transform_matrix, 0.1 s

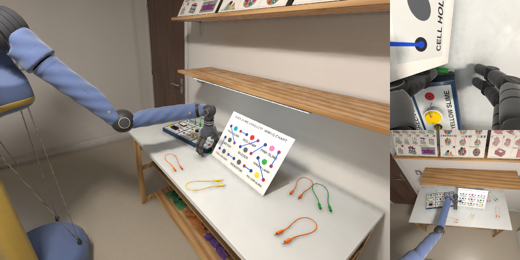R 532 -960 30, 0 0 -100, -78 63 0, 73, tips 0 -48 176, 15 47 178, -15 47 178. Base. Camera -559 -1192 691, 87 25 -42, 28 -96 1
matrix: -0.631 -0.776 0.001 0.532 -0.776 0.631 -0.002 -0.960 0.000 -0.002 -1.000 0.030; gripper: 0.073; thumb: 0.000 -0.048 0.176; index: 0.015 0.047 0.178; middle: -0.015 0.047 0.178
base: 0.000 0.000 0.000

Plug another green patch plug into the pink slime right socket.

matrix: -0.631 -0.775 0.001 0.533 -0.775 0.631 -0.004 -0.960 0.002 -0.003 -1.000 0.025; gripper: 0.072
